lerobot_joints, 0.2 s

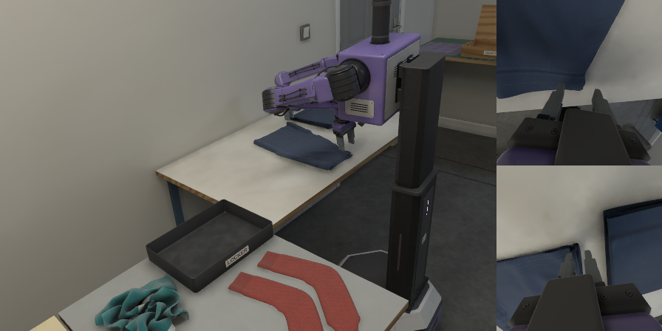R joints 73 22 86 43 -74 -91 58, 637 -266 59, -2 -14 -99, -13 -98 14, 22. L joints 73 6 67 115 -98 -78 125, 222 -91 61, -2 -18 -98, -25 -95 18, 54. Torso joints 840. Base. Camera -568 1488 900, 58 -67 -46, -78 -61 -10
{"right_j1.pos": 73.1, "right_j2.pos": 22.2, "right_j3.pos": 86.3, "right_j4.pos": 43.2, "right_j5.pos": -74.1, "right_j6.pos": -90.6, "right_j7.pos": 58.4, "right_grip.pos": 23, "left_j1.pos": 73.1, "left_j2.pos": 5.5, "left_j3.pos": 66.8, "left_j4.pos": 115.1, "left_j5.pos": -98.3, "left_j6.pos": -77.9, "left_j7.pos": 125.2, "left_grip.pos": 57, "t1.pos": 840.0, "forward.pos": 0.0, "left.pos": 0.0, "turn_left.pos": 0.0}

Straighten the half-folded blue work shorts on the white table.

{"right_j1.pos": 73.0, "right_j2.pos": 22.8, "right_j3.pos": 86.7, "right_j4.pos": 43.9, "right_j5.pos": -73.8, "right_j6.pos": -89.9, "right_j7.pos": 58.1, "right_grip.pos": 16, "left_j1.pos": 75.0, "left_j2.pos": 6.8, "left_j3.pos": 66.3, "left_j4.pos": 116.8, "left_j5.pos": -96.7, "left_j6.pos": -78.4, "left_j7.pos": 120.4, "left_grip.pos": 57, "t1.pos": 840.0, "forward.pos": 0.0, "left.pos": 0.0, "turn_left.pos": 0.0}
